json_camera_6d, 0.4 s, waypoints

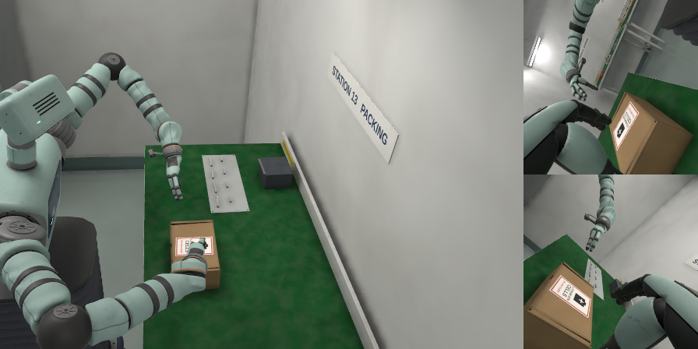R -176 236 1220, -6 52 85, 12 -84 52, 81, tips 12 -10 103, 18 89 104, 4 90 105. L -271 56 1493, 25 90 36, -10 -34 93, 81, tips 13 10 103, 18 -88 105, 4 -90 105. Base. Camera 1123, 11 -80 -59
{"right": {"position": [-0.176, 0.236, 1.220], "rotation": [-0.991, -0.137, 0.008, 0.121, -0.845, 0.521], "gripper": 0.081, "thumb": [0.012, -0.010, 0.103], "index": [0.018, 0.089, 0.104], "middle": [0.004, 0.090, 0.105]}, "left": {"position": [-0.271, 0.056, 1.493], "rotation": [-0.964, 0.266, -0.007, -0.102, -0.345, 0.933], "gripper": 0.081, "thumb": [0.013, 0.010, 0.103], "index": [0.018, -0.088, 0.105], "middle": [0.004, -0.090, 0.105]}, "base": [0.000, 0.000, 0.000]}

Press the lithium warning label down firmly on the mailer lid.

{"done": true}
